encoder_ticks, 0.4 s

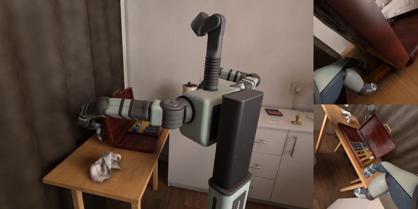R joints 153 84 39 118 61 -23 -103, 403 -311 165, -1 1 -100, 58 81 0, 40, tips 13 13 104, 20 66 105, 5 66 105, -8 34 55. L joints 95 42 48 52 18 -58 -104, 575 306 30, -13 -16 -98, -46 88 -9, 38, tips 13 -14 104, 20 -65 105, 5 -65 105, -8 -34 55. Torso joints 719. Base. Camera -466 706 637, 74 -58 -34, -61 -79 1
3791,3006,2488,3395,2744,1792,878,40,13,13,104,20,66,105,5,66,105,-8,34,55,3125,2525,2590,2635,2252,1385,862,38,13,-14,104,20,-65,105,5,-65,105,-8,-34,55,719,0,0,2048

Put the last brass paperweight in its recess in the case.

3791,3006,2488,3396,2744,1792,878,40,13,13,104,20,66,105,5,66,105,-8,34,55,3113,2524,2594,2635,2244,1393,862,34,13,-18,104,20,-62,105,5,-63,105,-8,-34,55,719,0,0,2048
